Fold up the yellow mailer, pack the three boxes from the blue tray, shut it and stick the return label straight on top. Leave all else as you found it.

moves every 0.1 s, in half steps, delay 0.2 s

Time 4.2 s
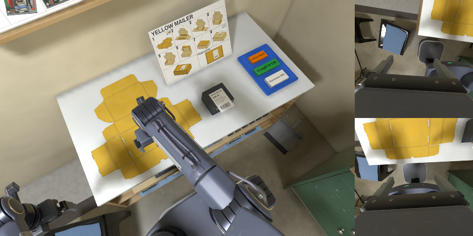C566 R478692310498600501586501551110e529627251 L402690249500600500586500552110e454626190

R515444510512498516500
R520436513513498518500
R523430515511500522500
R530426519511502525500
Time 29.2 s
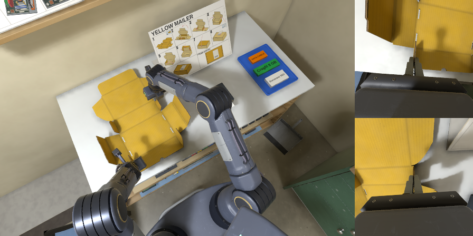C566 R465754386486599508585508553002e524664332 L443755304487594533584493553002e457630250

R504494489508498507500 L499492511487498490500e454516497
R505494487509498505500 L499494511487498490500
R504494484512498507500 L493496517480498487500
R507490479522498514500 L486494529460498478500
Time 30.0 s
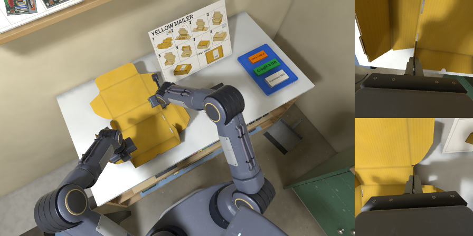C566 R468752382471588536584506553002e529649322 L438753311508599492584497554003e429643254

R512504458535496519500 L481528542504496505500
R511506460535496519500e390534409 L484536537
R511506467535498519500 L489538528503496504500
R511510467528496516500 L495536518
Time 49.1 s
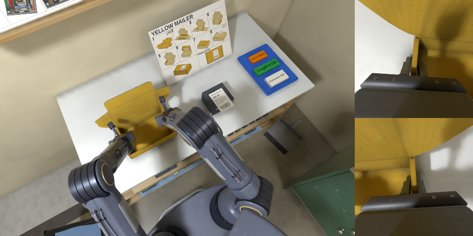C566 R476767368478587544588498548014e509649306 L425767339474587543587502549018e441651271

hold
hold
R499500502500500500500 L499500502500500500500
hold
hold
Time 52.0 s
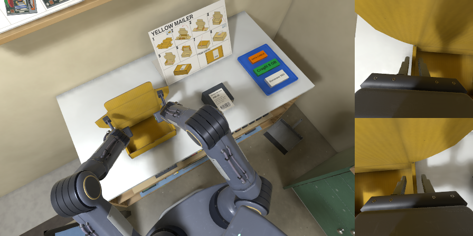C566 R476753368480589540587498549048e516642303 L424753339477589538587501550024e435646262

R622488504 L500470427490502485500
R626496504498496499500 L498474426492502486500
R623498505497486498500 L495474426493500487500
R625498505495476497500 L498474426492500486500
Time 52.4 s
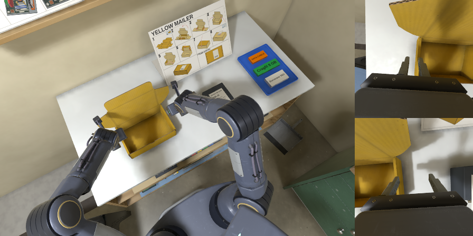C566 R495745368482592534587499549080e535634306 L424741327487594530588496548024e428641248

R625498505494468494500 L498474426491502488500
R623498505492464493500 L496472425491502488500
R626500504492460493500 L496472425492500486500
R628502505493458492500 L496472425492500486500
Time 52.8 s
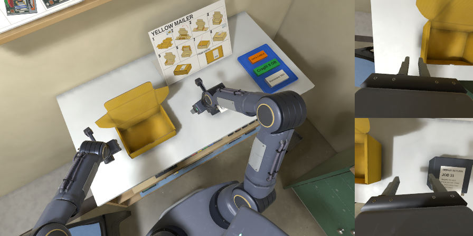C566 R522745370479594526576499565080e560632309 L424736311496597525587491548024e426636233

R627504506493456492500 L497480443494500490500
R624504507494456490500
R628506509495452488500 L500500496
R628504512495446488500
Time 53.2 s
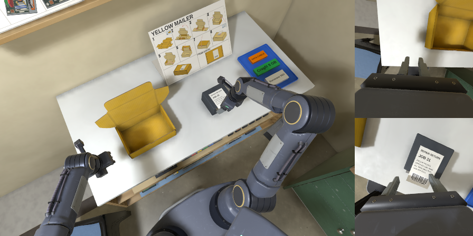C566 R550745371477596514551500586080e578635308 L423730298504598521586486548024e428632220

R626502513496442486500
R621500512499442486500
R615506516500438484500
R599518519503438483500
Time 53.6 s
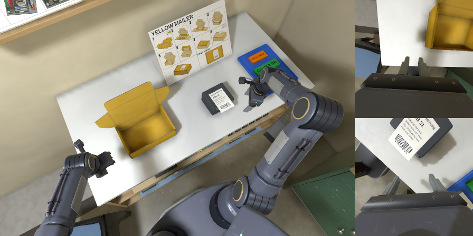C566 R577746374483599503512500599080e586639310 L423731298504598520586486548024e428632219

R587534521504436484500
R572548522504438484500
R550542517505454487500
R519518506504478493500
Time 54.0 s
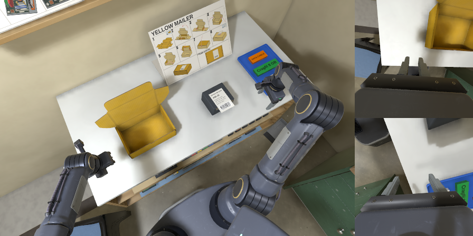C566 R599751379494600499465499594080e592646316 L423731298504598520586486548024e428632220

hold
hold
hold
hold
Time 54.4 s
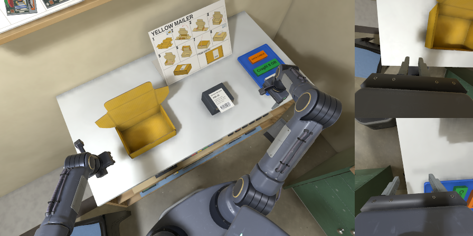C566 R603755381499600500451500587080e594650319 L423731298504598520586486548024e428632220

hold
L497500496
hold
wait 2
B502496500
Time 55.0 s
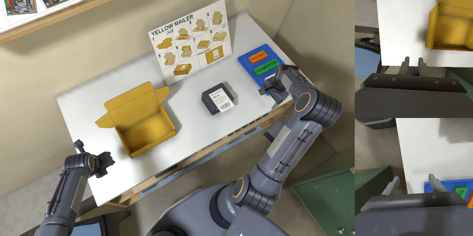C566 R603755381499600500451500587080e594649319 L423731298504598520586486548024e428632219

B508487500
B515474500
B521462500
B525455501
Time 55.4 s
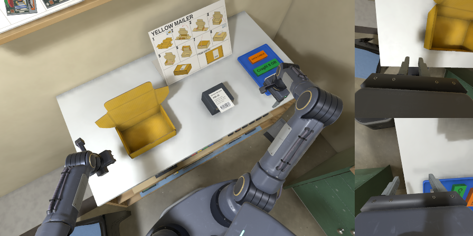C566 R604755384499600500451499587080e595649321 L424731301504598521586486548024e429632222

B528451501
B528451500
B526454500
B522460500
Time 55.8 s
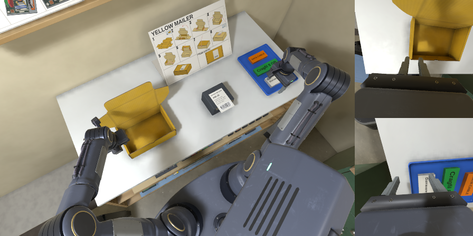C566 R616756405499600500451500587080e606650340 L436731322504598520586486548024e440633241

B516470500
R498496495 B509483500
hold
hold
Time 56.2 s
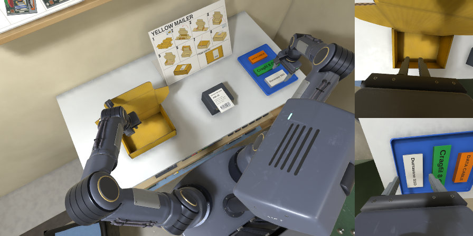C566 R625756420499600500451500587080e616649357 L446731338504598520586487548024e450632258

hold
hold
hold
hold
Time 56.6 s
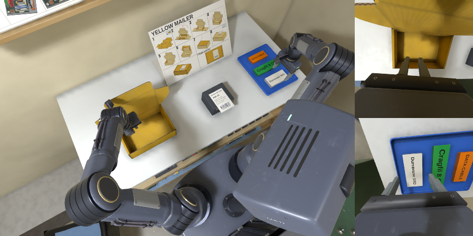C566 R625755420499600500451500587080e616649358 L445731337504598520586486549024e451632259

hold
R497524496
R497550498501502498500
R498558499
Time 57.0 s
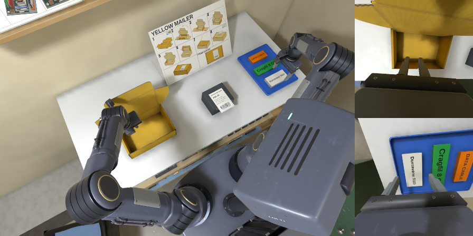C566 R625756421499600500451499587080e616650358 L446731338504598520586486548024e451632259

R499548497
R500528496
hold
hold
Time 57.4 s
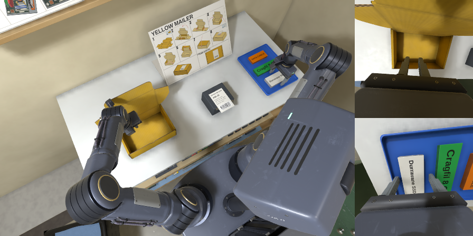C566 R625768420500600500452500588080e617655363 L446731338504598520586486548024e451632259

hold
R501498498500500500460
R501498498500500500460
R499498497500500500460
hold
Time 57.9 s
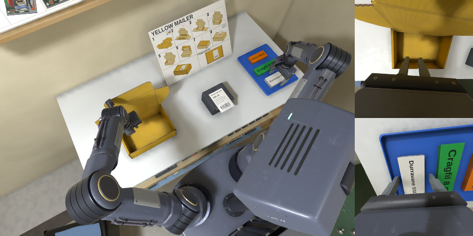C566 R625768420500600500452500588080e617656363 L445731338504598520586486548024e451632259

R498498499500500500460
R500498500500500500460
R501492498500500500490
R499460497500500500490
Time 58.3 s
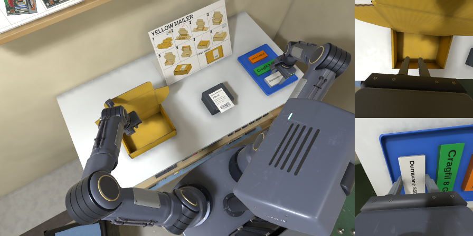C566 R625768420500600500452500588057e617656364 L446731338504598520586486548024e451632259

R494428494500504500490 L496498495
R470422481500524500500 L475498479
R441434467500544500500 L451498464
R411450455500556500500 L439498457
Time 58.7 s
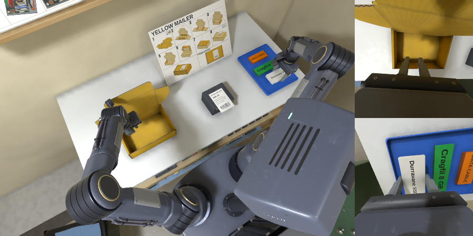C566 R624758420500600500455500589057e616651360 L445731337504598520587486548024e451632259

R392464447500558500500 L438498459498500499500
R382470444500556500500 L438498459
R384474445500548500500 L441500458
R381480443499544502500 L441498458
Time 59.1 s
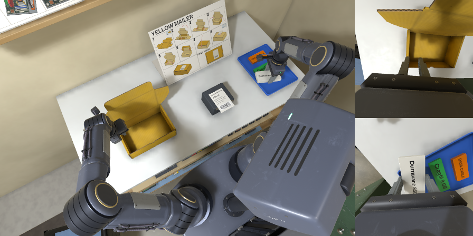C566 R603748410500600501495499600057e607639351 L432730329505598519586486549024e451632254

R381486443499542502500 L441498458
R381492443497540501500 L438498459
R380494445499538502500 L445498463498500499500
R378494444500536500500 L468498475
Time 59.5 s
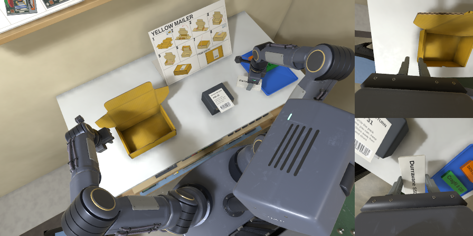C566 R577745398500600500528499596057e600633345 L419730320505598519586486548024e450633250

R380494445500534500500 L490498490
R382494446499532502500
R383494447499530502500
R377496445499530502500
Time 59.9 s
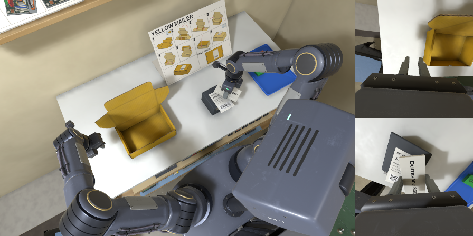C566 R551744386501600500552499585057e591631345 L412730316506598519586486549024e449633249

R379498446499530502500
R382498448499528502500
R382496448502526501500
R379498446500524500500
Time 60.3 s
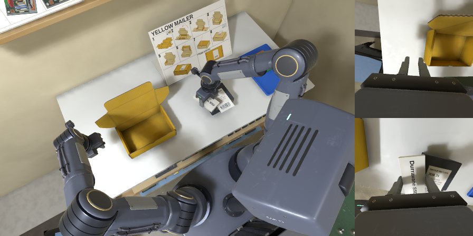C566 R524743374501600500570500572057e577631347 L412730316505598519586486549024e449633249

R380500445499524502500
R379500446501524503500
R382500448501522503500
R381500447499516502500
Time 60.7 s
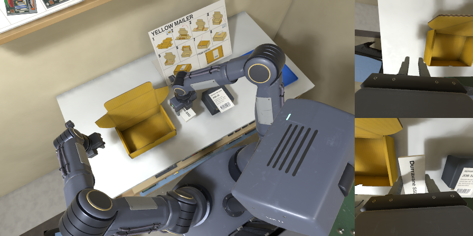C566 R497743363501600500582499558057e557634346 L412730316505598519586486549024e449633249

R382500448500508500500
R381502447
R381502447
R384502449
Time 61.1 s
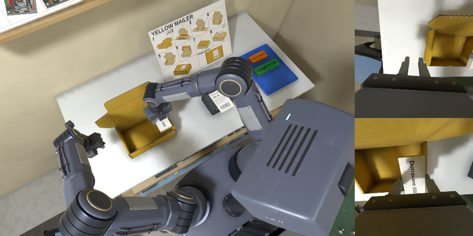C566 R470744351501600500587499549057e537641340 L412730316505598519586486549024e449633249

R392508451
R432540469
R482574492
R503590504
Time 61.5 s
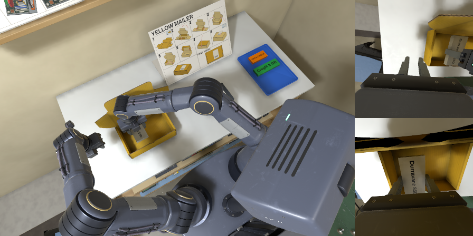C566 R445746340501600500587499549057e518654333 L412730315505598519586486549024e449633249

R505590503
R504568500
R503538499
R503516499
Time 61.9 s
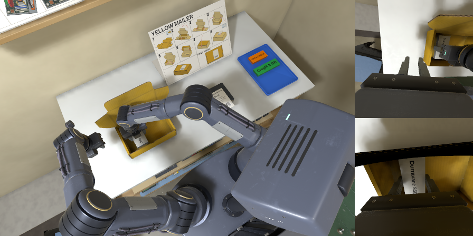C566 R445765340501600500587499549057e511665333 L412730316505598519586486549024e449633249

hold
hold
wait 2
L504498500
L505498503
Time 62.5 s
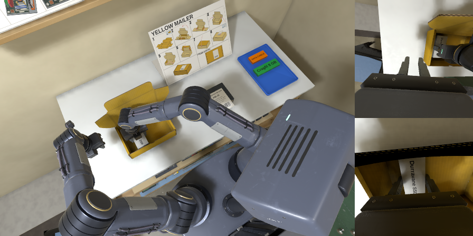C566 R444768340500600500587500549057e510667333 L412730316505598519586486549024e449633249

hold
hold
hold
R504502500500500500513
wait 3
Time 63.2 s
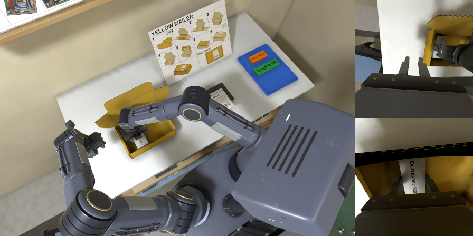C566 R444768340500600500587500549057e510667333 L413730316505598519586486549024e449633249

hold
hold
R503478499
R503440499
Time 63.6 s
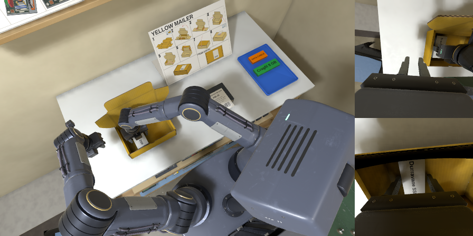C566 R445769340501600500587500549070e510667334 L412730316505598519586486549024e449633249

R501406498
R503386499
R526400510e544446508
R572444535
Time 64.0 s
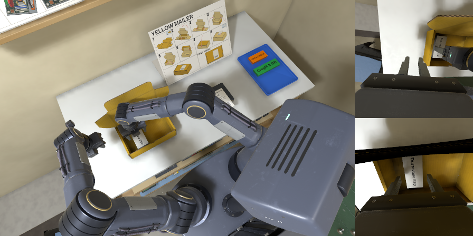C566 R444754340500600500587500549070e513661333 L413730316505598519586486549024e449633249

R608486553
R620496560
R619496557
R618496559500498500500
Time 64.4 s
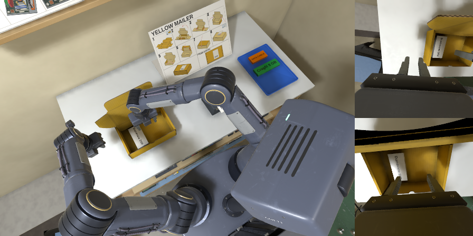C566 R461744349500600500587500549070e527648337 L413730316505598519586486549024e449633250

R618496559500492500500
R619496562500484500500
R616496560501480498500
R616498562501478498500
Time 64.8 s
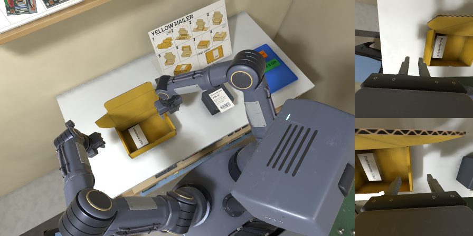C566 R487743362499600500585500553070e546638344 L413730316506598519586486549024e449633249

R616498562500476500500
R618498563498474499500
R614500563499474497500
R614500566501474498500
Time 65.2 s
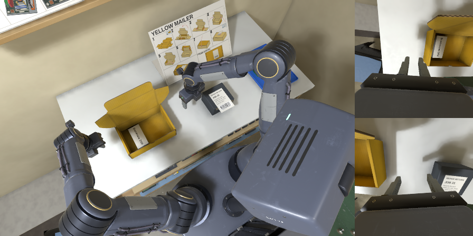C566 R512743376499600500574501567070e564634349 L413730316505598519586486549024e449633249

R615500569500474500500
R614502570500472500500
R610502570501470498500
R611502571501468498500
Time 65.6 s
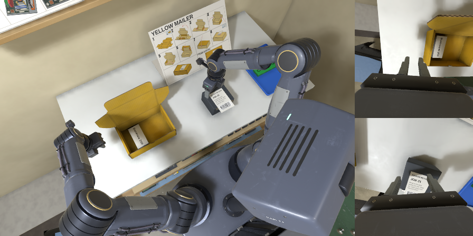C566 R537743391500600499559501581070e580633351 L413730316505598519586486549024e449633249

R607504571500468500500
R609506576502466501500
R606508577503464499500
R601508577501462498500
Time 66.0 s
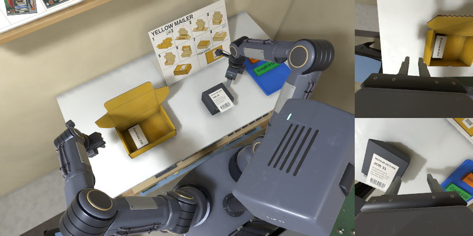C566 R561744407500600499538501593070e591636354 L413730316505598519586486549024e449633249

R598510582500460500500 L501498498
R597514586500456500500
R594516591501452498500
R585520598503448499500
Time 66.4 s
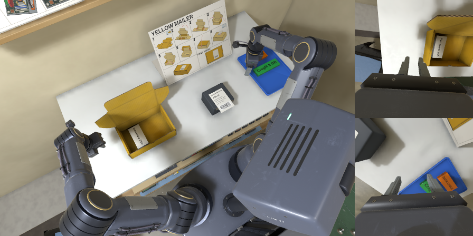C566 R583747425500600499510501600070e599643361 L413730316505598519586486549024e449633249

R574524598502446501500
R554526592502446501500
R541526587503448499500
R523516554503466499500
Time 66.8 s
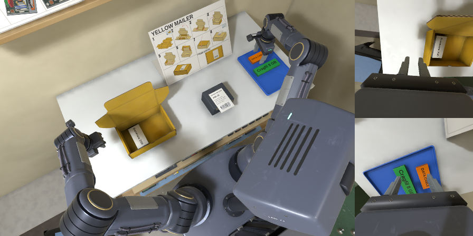C566 R601751446499600499471501596070e605660373 L413730316505598519586486549024e449633249

R508506518
hold
R497496498501500498500
hold
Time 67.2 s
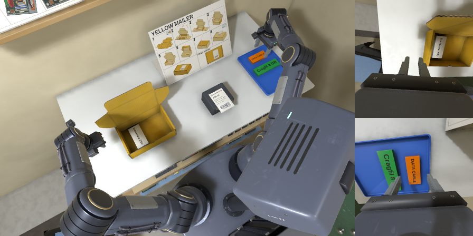C566 R606755456499600500452500588070e605674381 L413730316505598519586486549024e449633249

R498502499500500500495
R497526498
R495550497
R496560495
